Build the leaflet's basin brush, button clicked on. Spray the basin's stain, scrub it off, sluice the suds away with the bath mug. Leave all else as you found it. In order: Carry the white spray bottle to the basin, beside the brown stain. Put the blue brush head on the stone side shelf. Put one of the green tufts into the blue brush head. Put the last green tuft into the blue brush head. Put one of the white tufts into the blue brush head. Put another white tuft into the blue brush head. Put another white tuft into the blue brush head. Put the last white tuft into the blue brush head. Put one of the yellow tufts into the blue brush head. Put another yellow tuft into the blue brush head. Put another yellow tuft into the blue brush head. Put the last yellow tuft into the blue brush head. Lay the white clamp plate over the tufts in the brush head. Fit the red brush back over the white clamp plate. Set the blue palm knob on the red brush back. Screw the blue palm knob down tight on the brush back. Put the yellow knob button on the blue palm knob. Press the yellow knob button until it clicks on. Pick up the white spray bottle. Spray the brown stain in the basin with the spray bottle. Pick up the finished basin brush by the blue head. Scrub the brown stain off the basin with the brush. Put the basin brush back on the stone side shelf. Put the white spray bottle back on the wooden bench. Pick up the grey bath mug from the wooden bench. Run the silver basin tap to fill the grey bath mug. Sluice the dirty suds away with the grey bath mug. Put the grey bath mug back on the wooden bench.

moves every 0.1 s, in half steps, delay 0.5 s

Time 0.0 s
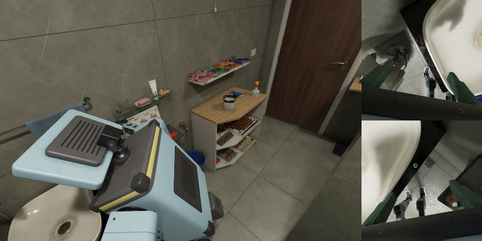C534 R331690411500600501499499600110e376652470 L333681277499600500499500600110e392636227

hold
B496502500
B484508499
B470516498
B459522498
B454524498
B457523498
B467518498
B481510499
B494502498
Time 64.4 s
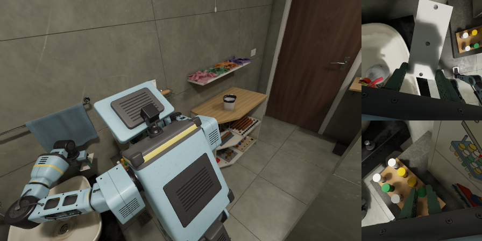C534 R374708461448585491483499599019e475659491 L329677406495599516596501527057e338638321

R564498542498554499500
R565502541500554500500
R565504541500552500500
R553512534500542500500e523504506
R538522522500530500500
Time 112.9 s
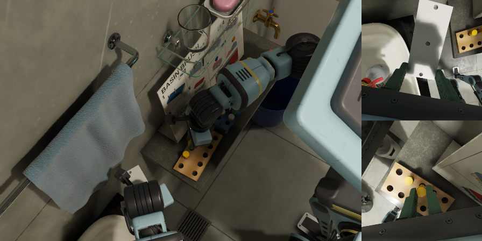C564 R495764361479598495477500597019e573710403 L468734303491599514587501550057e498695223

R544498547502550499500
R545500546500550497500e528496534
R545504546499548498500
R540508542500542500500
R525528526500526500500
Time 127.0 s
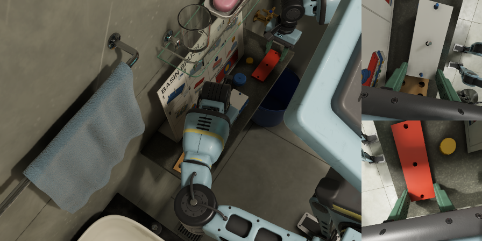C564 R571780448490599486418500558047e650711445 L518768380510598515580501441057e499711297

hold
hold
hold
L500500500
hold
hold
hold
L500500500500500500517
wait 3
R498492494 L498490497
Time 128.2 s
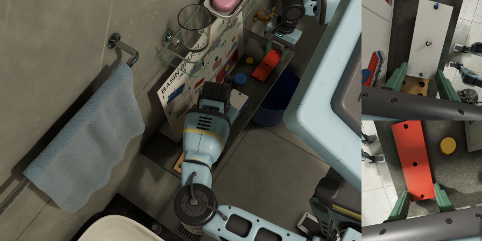C564 R571780448490599486418500558047e651711445 L518768380510598514580501441057e499711297

R498468481 L493464488
R496450462501502502500 L483448468
R489450433 L472456438
R477454414 L462468418
R462450415500500500500 L457478409e471486411
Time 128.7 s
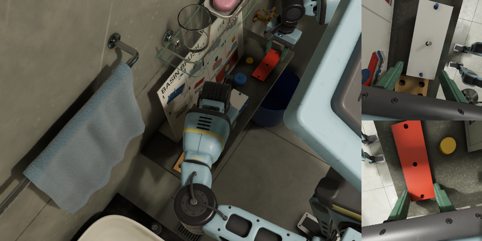C564 R571780448490599486418500558047e651711445 L518767380510598514580501441074e498711296

R451448424 L460482412e477484412
R442450428e432486500 L466484423
R435458432e421486496 L476488446
R426466433 L486494473
R423482436
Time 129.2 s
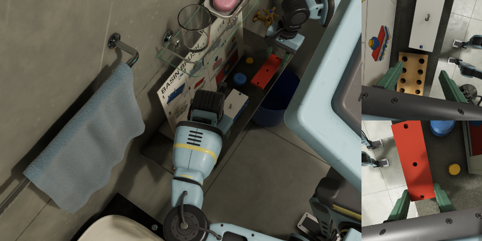C564 R566767431489599488419498559047e648708445 L510757364510598515581501441074e492706280

R421494437497498500500
R425506439
R442520451e429506474
R463524468500500500500
R483512488
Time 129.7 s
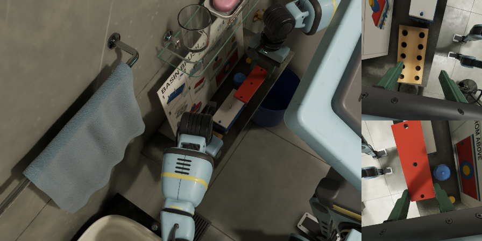C564 R548757413489599487419499559047e626706443 L504755351510598515580501441074e490704267

hold
hold
hold
R502500499
R503500500500498500500
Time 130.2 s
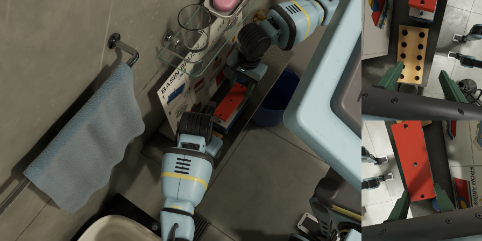C564 R534761402490599486418500558047e611708438 L504755352510598515581501441074e489704267

R503502500
R503506500
R502510499
R500510500
R500510500
R500510500
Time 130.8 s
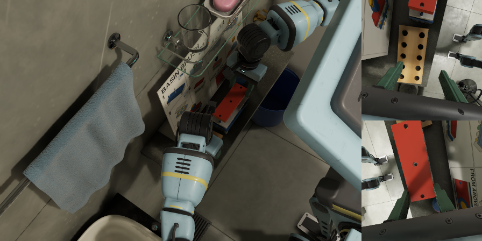C564 R535761402490599486418500557047e611708438 L504755352510598515580501441074e489704267

R500510500
R500510500
R500510500
R500510500
R500510500
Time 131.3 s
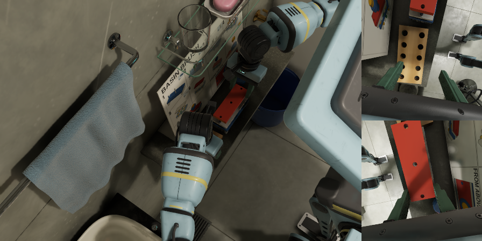C564 R535763402490599486418500557047e611709438 L504755352510598514580501441074e489704267

R500512500
R500512500
R500510500
R500508500
hold
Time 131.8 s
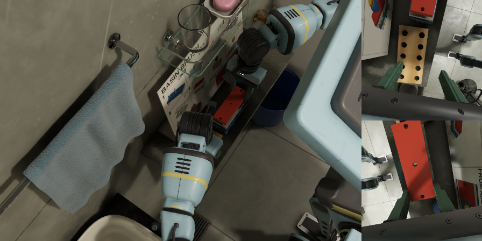C564 R535766402490599486418500557047e612711438 L504755352510598514580501441074e489704267

hold
R500500500
hold
hold
hold
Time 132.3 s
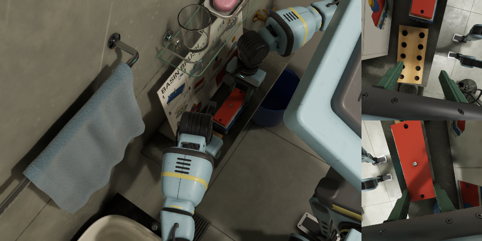C564 R535768402490599486418500557047e612712438 L504755352510598515580501441074e489704267

R500500500500500500517
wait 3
R501496502
R503476508500506500500
R504460512500516497496
R503466518499530496500
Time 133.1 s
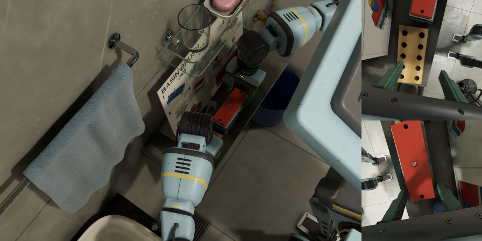C564 R535768402490599486418500557064e611712438 L504755352510598514580501441074e489704267

R503484520501542494500
R503496523501550494500
R502500522501552494500
R500504523499554493500e501494502
R500506523499554493500
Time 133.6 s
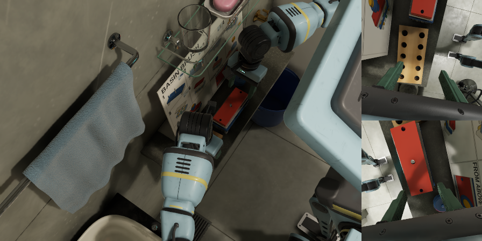C564 R536762404490599487425501567060e613709439 L504755352510598515580501441074e489704267

R502506522502554493500
R503506523502552493500
R502506522499552493500
R502506522499554493500
R502506522501554494500
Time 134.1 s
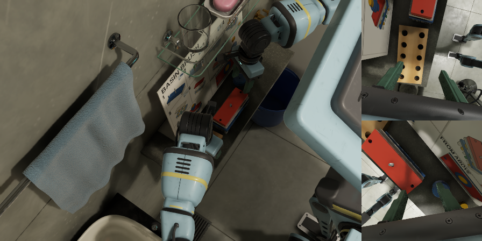C564 R536762410491599493465504594060e613708439 L504755352510598514580501441074e489704267

R503506520501552494500e497496500
R503506520501552494500
R500506520501550494500
R501506517501546494500
R501504514501536494500
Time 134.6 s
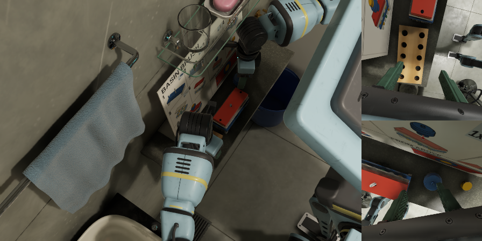C564 R536764417495600497515503599060e613709439 L504755352510598515580501441074e489704267

R501502507500520497500
R501500502
hold
hold
R498522501 L511512524513500490510
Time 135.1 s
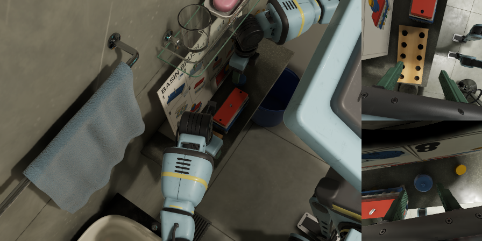C564 R537765421500600499555501583060e612709438 L504755352510598514581501441074e489704267

R498542501 L524522550528498478500
R498550501 L533530568538498471500
R498546501 L536530576542498470500
R500542500e498512497 L538532579546498467500e516568501
R500536500 L536530576546498467500
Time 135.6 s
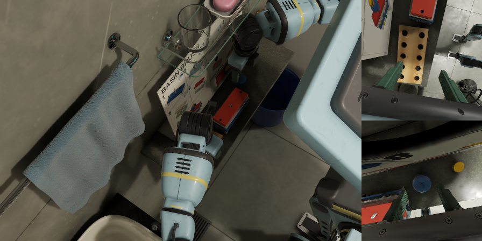C564 R537767422500600499558501582060e612710438 L505755353512598518581501441075e490706267

R500520500 L530532565539498472500
L526536553530498480500
L517540535519498488500
R500500500502500499460 L511544517509500495460
R500500500502500499460 L505528506503500500460
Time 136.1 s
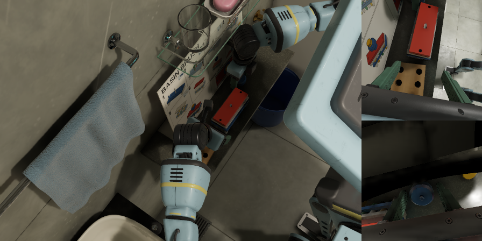C564 R537779422500600500558500582060e611715437 L515763373537577552581500442084e493723267

R500500500500500500460 L501510502500500500460
R500500500500500500490 L500500500500500500460
R500500500500498500490 L500500500500500500490
R500500500500498500490 L500500500500500500490
L500500500500500500490
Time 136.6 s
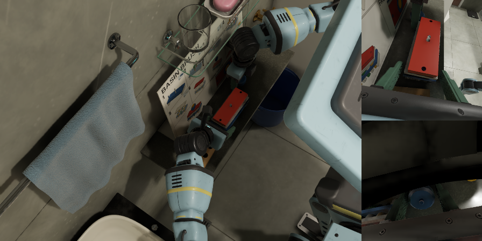C564 R537780422500600500558500582045e611715437 L519773381544564563582500442064e498735269

hold
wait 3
R504468492500496500500
R509436483500490500500
R520422464500474500500
R531428446500458500500
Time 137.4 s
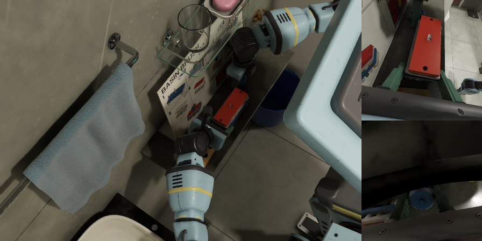C564 R537780422500600500557500582044e611715437 L519773381544564563582500442063e498735270

R528436438500450500500
R516446442500448500500e493470501
R503462452499446498500
R492476461499446498500
R483488465500446500500
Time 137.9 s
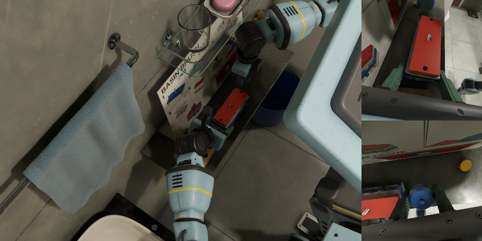C564 R541765414500600500541500591044e614709439 L519773381544564562581500442063e498735270

R475496471500446500500
R469504476500446500500
R466508479500446500500
R466510479501446502500e464496480
R466508479501446502500e467494480
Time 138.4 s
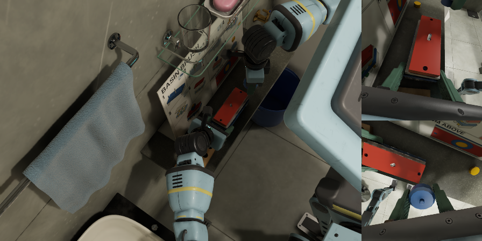C564 R541756402500600500492500600044e609705437 L519773381544564563582500442063e498735270

R467504477501446502500e468496479
R472502476500448500500
R480508477500456500500
R485514481500466500500
R493510491501482502500
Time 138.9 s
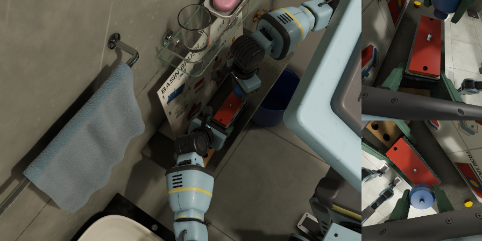C564 R532757396500600500444500583044e600705432 L519773381544564563582500442063e498735270

R498504497
R502500499500500500500
hold
R500500500
R500500503
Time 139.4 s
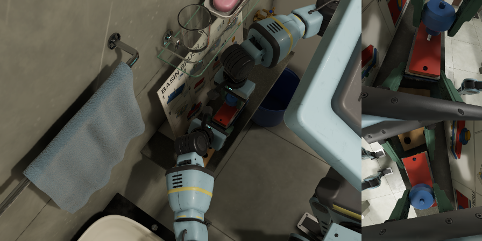C564 R527760391500600500419500559044e594705428 L519773381544564563582500442063e498734270

hold
R500504503
R501508502
R501510502
R500510500
R500510500
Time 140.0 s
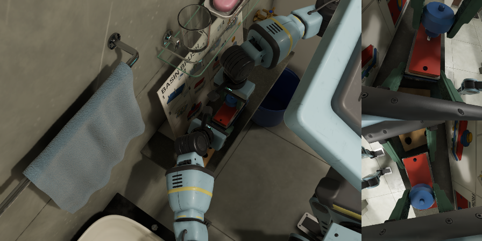C564 R527760391500600500419500559044e594706428 L519773381544564563582500442063e498734270

R500500500
hold
hold
hold
hold
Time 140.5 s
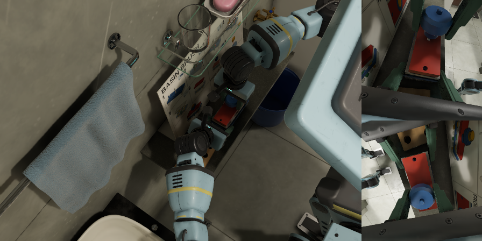C564 R527761391500600500419500559044e594706428 L519773381544564563582500442063e498734270

hold
hold
R500502500
R500504500
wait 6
R502504499
R500504497
R497504500
hold
R498504501
R501504502
hold
R501502502
hold
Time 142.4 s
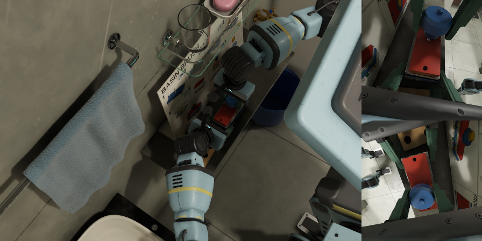C564 R527761391500600500419500559044e594707428 L519773381544564563582500442063e498734270

R500504500
R500504500
R500504500
R500504500498500501500
R500504500
R500504500
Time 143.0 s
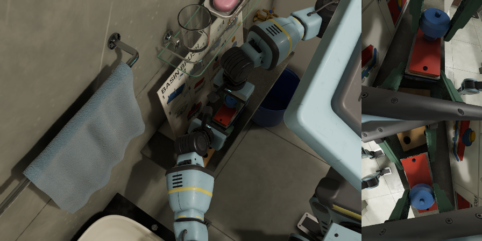C564 R527762391500600500419500559044e594707428 L519773381544564563582500442063e498734270

hold
R499506498
hold
hold
R500504500
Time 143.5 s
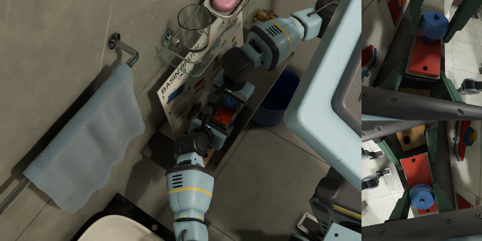C564 R527763391499600499419500559044e595708428 L519773381544564563582500442063e498735270

R500504500499500498500
R500504500500500497500
R500500500500500500500
hold
hold
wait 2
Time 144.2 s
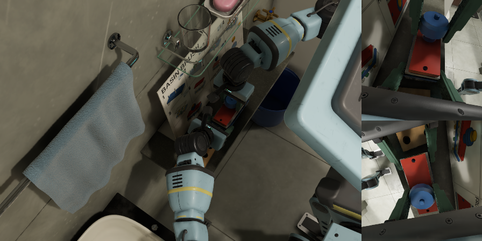C564 R527763391500600500419501559044e594708428 L519773381544564563582500442063e498735270

R500498500500544503506
R500498500500588500500
R501498502500606500500
R501498502500608500500e500502500
R501498502500608500500
R500498500500608500500
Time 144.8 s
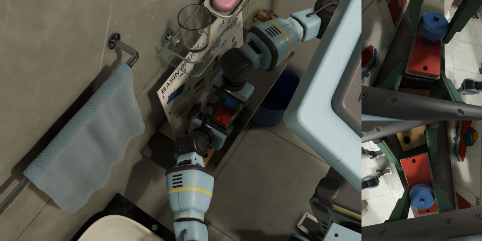C564 R527763391500600500421500561045e594708428 L519773381544564563582500442063e498734270

R500498500500608500500
R502498499499608498500e499504498
R502498499499606498500
R502498499500606500500
R502498499500608500500
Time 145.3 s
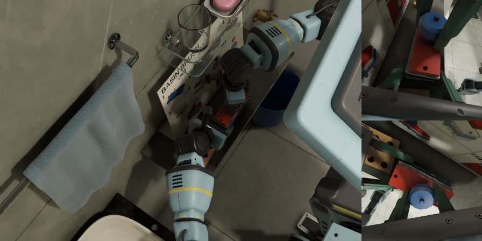C564 R527763391500600500507500600045e594710427 L519773381545564563581500442063e498735270

R500498497499608498500e498506497
R500498497499608498500
R499498498499608498500
R500498497499608498500
R500498497499600498500e500506497
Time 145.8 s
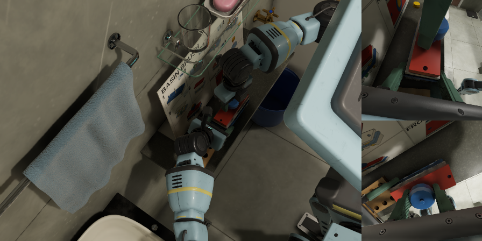C564 R527763392500600501588500548045e594713427 L519773381545564563581500442063e498735269

R500498497500562500500
R499498498498524501500
hold
hold
R500498497499498498510
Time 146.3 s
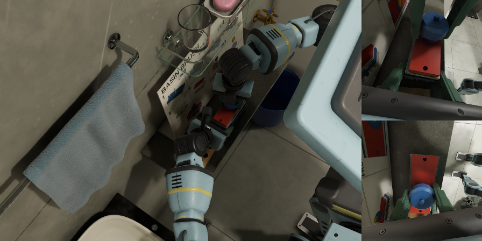C564 R527763392501600500588499452045e594716426 L518773381545564563581500442063e498735269

R500498497499498498509
hold
hold
R500500500500492500500
R500500500500456500500
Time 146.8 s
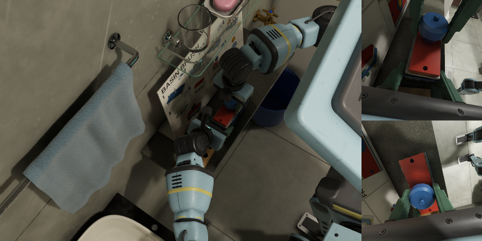C564 R527763392501600500577499436045e594716426 L518773381545564563582500442063e498734269

R500500500500416500500
R501500502500396500500
R501500502498392501500e502486506
R498500501498392501500
R498500501500390500500
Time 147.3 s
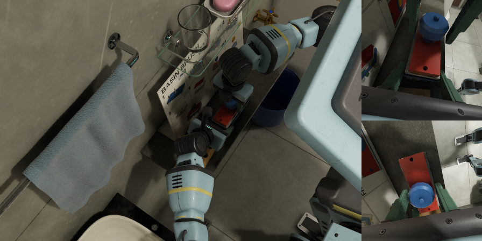C564 R527763391501600500582499442054e594715426 L519773381544564563582500442063e498734269

R500500500500390500500e500486503
R500500500500390500500
R501500502500392500500
R500500500500392500500
R500500500500392500500e502488503
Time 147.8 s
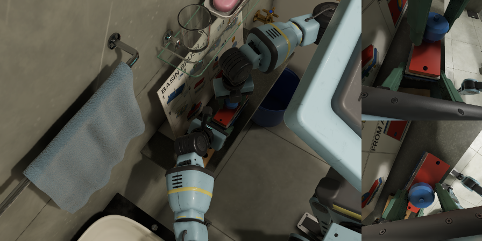C564 R527763391501600500594499534054e594713427 L519773381544564563582500442063e498735269

R500500500500390500500
R500500500500392500500
R500500500500392500500
R500500500498392501500e504488505
R500500500500392500500
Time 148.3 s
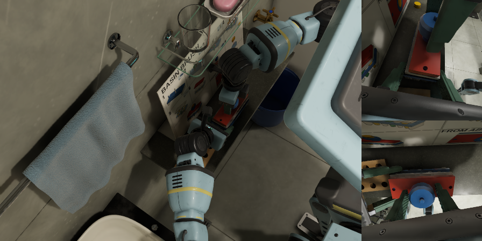C564 R527763391501600500521499598054e594710427 L519773381544564563582500442063e498735269

R500500500500390500500
R500500500500390500500
R500500500500390500500e501492502
R500500500500390500500
R500500500500392500500
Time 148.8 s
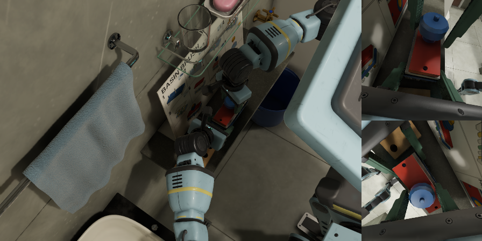C564 R527763391500600500428500570054e594708428 L519773381544564563582500442063e498735269

R500500500500392500500e501492502
R500500500498392501500
R500498500498392501500
R500500500500390500500
R500500500500390500500e497488500
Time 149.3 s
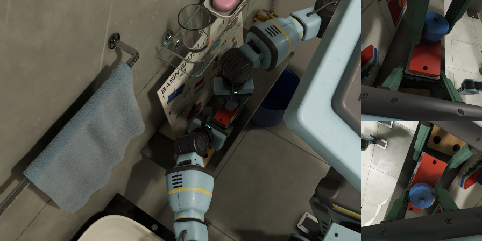C564 R527763391501600500403501475054e594707428 L519773381544564563582500442063e498735269

R500500500500392500500
R500500500501398502488
R500500500500436500500
R500500500500476500500
hold
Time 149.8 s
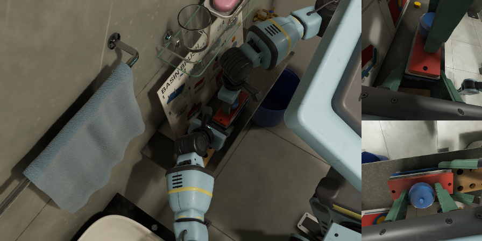C564 R527763391501600499469500405054e594705428 L519773381544564563582500442063e498735269

R500500500500508500500
R500500500500546500500
R500500500500586500500e500500500
R500500500500606500500
R500500500500608500500
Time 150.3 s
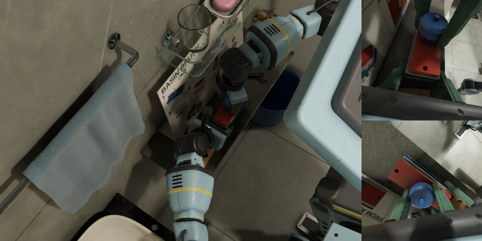C564 R527763391501600500528499404045e594704428 L519773381544564563582500442063e498735269

R500500500500610500500
R500500500500612500500e500502500
R500500500500610500500
R500500500500610500500
R500500500500608500500e500504500
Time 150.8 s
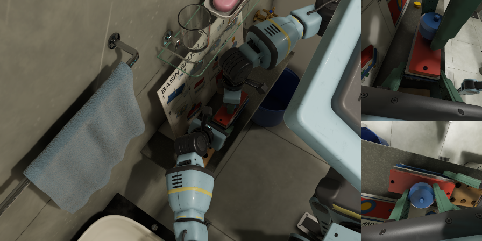C564 R527763391501600500466500406045e594705428 L519773381544564563582500442063e498735269

R500500500500608500500
R500500500500608500500
R500500500500610500500e499504498
R500500500500610500500
R500498500500612500500
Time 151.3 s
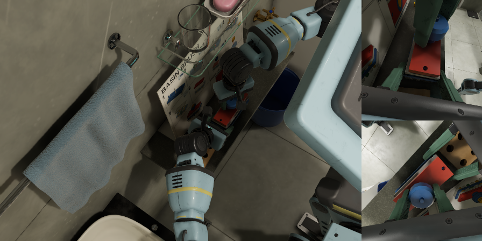C564 R527763391500600500402500480045e594707428 L519773381544564563582500442063e498735269

R500498500500608500500
R500498500500608500500e499502498
R500498500500610500500
R500498500500612500500
R500500500500610500500
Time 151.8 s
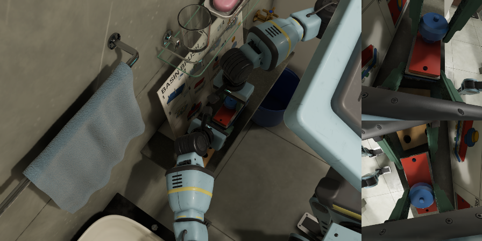C564 R527763391500600500431500573045e594709428 L519773381544564563582500442063e498735269

R500498500500608500500e499504498
R500498500500610500500
R500498500500610500500
R500498500500610500500e499508498
R500498500500610500500
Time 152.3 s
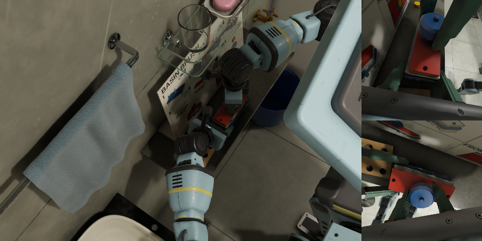C564 R527763391501600500525499597045e594711427 L519773381544564563582500442063e498735270

R500498500500610500500
R500498500500610500500e500508497
R500498500500610500500
R500498500500602500500
R502500499500564500500
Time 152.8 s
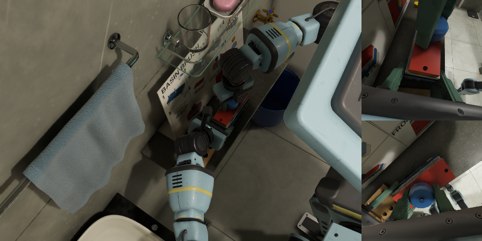C564 R527763391501600500596499530045e594713427 L519773381544564563582500442063e498735269

R500498500500524500500
hold
R500498500
hold
hold
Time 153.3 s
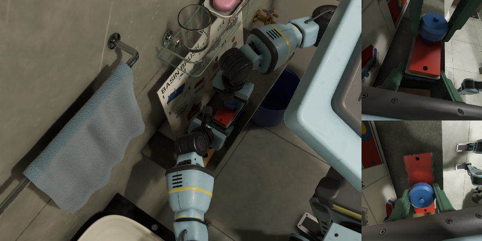C564 R527763391501600500579499439045e594716426 L519773381544564563582500442063e498734270

hold
R500496500
hold
hold
R502496499500498500509
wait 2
R500502500
R500502500499476498500e498492501
R500502500499434498500
R500500500500404500500
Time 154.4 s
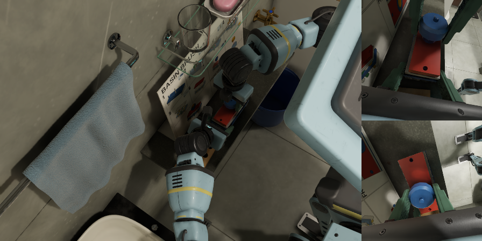C564 R527763391501600500577499436053e594716426 L519773381544564563581500442063e498734269

R500500500498392501500e500486503
R500500500498390501500
R500500503500392500500
R500500500500390500500
R500498500500390500500e500486503
